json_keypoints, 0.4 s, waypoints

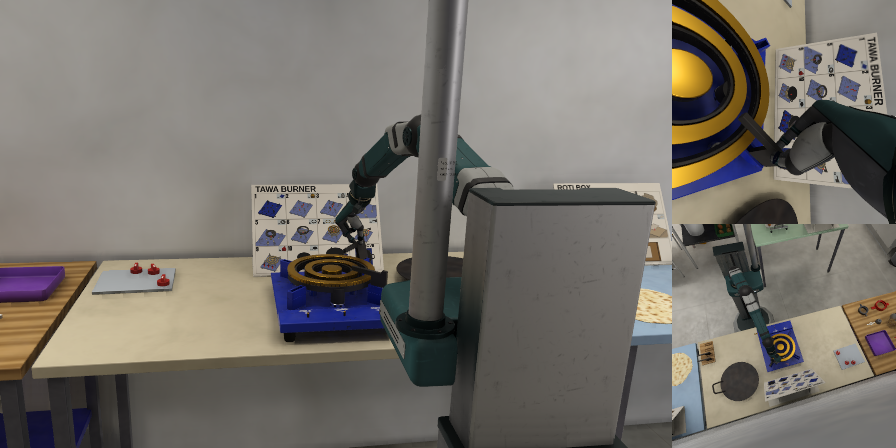R 777 128 966, 9 -39 -91, 70 68 -23, 0, tips 14 34 123, 16 53 125, 7 45 63. Base. Camera -855 432 1464, 96 -14 -26, -14 -99 3
{"arm": {"points": [766.5, 175.7, 1075.8, 770.3, 121.7, 968.2, 784.2, 135.3, 963.7], "thumb": [14.5, 34.2, 123.4], "index": [16.4, 53.4, 125.4], "middle": [6.8, 44.6, 63.1]}, "base": [0.0, 0.0, 0.000]}

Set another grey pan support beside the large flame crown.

{"arm": {"points": [765.9, 182.9, 1071.6, 770.3, 128.8, 964.1, 784.1, 142.6, 959.6], "thumb": [14.8, 42.0, 120.9], "index": [18.0, 44.1, 122.0], "middle": [6.8, 44.6, 63.0]}, "base": [-0.1, 0.0, 0.000]}
